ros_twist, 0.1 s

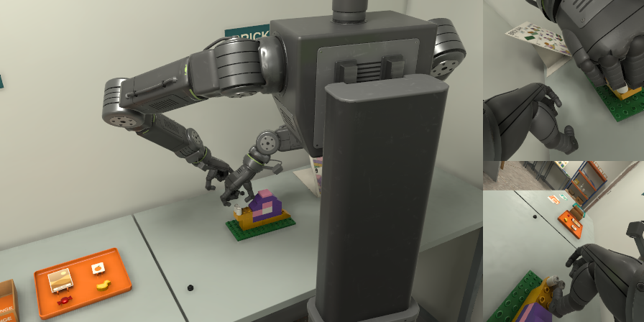R 330 171 95, 2 4 -100, -18 98 4, 28, tips 13 12 90, 13 67 91, 5 37 62, -8 34 55, -18 33 49. L 443 198 93, 0 0 -100, -35 94 0, 25, tips 14 -14 91, 14 -66 91, 5 -37 62, -8 -34 56, -18 -33 50. Base. Camera -761 405 817, 86 -20 -46, -24 -97 -3

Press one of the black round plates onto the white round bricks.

right_twist: {linear: {x: -0.006, y: -0.058, z: 0.201}, angular: {x: 0.00, y: 0.00, z: 0.00}}
right_gripper: {position: 0.028}
right_thumb: {thumb_x: 0.000, thumb_y: 0.000, thumb_z: 0.000}
right_index: {index_x: 0.000, index_y: 0.000, index_z: 0.000}
right_middle: {middle_x: 0.000, middle_y: 0.000, middle_z: 0.000}
right_ring: {ring_x: 0.000, ring_y: 0.000, ring_z: 0.000}
right_little: {little_x: 0.000, little_y: 0.000, little_z: 0.000}
left_twist: {linear: {x: 0.000, y: 0.000, z: 0.000}, angular: {x: 0.00, y: 0.00, z: 0.00}}
left_gripper: {position: 0.025}
left_thumb: {thumb_x: 0.000, thumb_y: 0.000, thumb_z: 0.000}
left_index: {index_x: 0.000, index_y: 0.000, index_z: 0.000}
left_middle: {middle_x: 0.000, middle_y: 0.000, middle_z: 0.000}
left_ring: {ring_x: 0.000, ring_y: 0.000, ring_z: 0.000}
left_little: {little_x: 0.000, little_y: 0.000, little_z: 0.000}
cmd_vel: {linear: {x: 0.000, y: 0.000}, angular: {z: 0.00}}
